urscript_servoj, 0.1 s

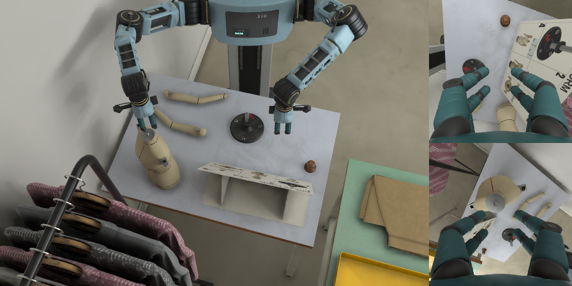R joints 127 50 -114 70 -70 103 1, 526 -370 1161, -1 0 -100, -96 -28 1, 46, tips 19 -31 131, 19 31 131, -19 31 131, -19 -31 131. L joints 128 20 -128 87 -51 74 48, 503 97 1063, 0 0 -100, 100 -2 0, 34, tips 19 24 131, 19 -26 131, -19 -26 131, -19 26 131. Torso joints 713. Base. Camera 1323 -46 2531, -46 -6 -89, -1 100 -6
servoj([2.2098, 0.8709, -1.9946, 1.2152, -1.2281, 1.7934, 0.0129]) # right
rq_move(150) # right
set_thumb([0.019, -0.031, 0.131]) # right
set_index([0.019, 0.031, 0.131]) # right
set_middle([-0.019, 0.031, 0.131]) # right
set_ring([-0.019, -0.031, 0.131]) # right
servoj([2.2421, 0.3478, -2.2259, 1.5200, -0.8971, 1.2833, 0.8392]) # left
rq_move(176) # left
set_thumb([0.019, 0.024, 0.131]) # left
set_index([0.019, -0.026, 0.131]) # left
set_middle([-0.019, -0.026, 0.131]) # left
set_ring([-0.019, 0.026, 0.131]) # left
set_torso([0.713])
set_base([0.000, 0.000, 0.0000])

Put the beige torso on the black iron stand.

servoj([2.1737, 0.8838, -1.9668, 1.2164, -1.2571, 1.7765, -0.3587]) # right
rq_move(132) # right
set_thumb([0.019, -0.035, 0.131]) # right
set_index([0.019, 0.036, 0.131]) # right
set_middle([-0.019, 0.036, 0.131]) # right
set_ring([-0.019, -0.036, 0.131]) # right
servoj([2.2361, 0.3527, -2.2225, 1.5212, -0.9047, 1.2848, 0.8665]) # left
set_thumb([0.019, 0.025, 0.131]) # left
set_ring([-0.019, 0.025, 0.131]) # left
set_base([0.000, 0.000, 0.0001])
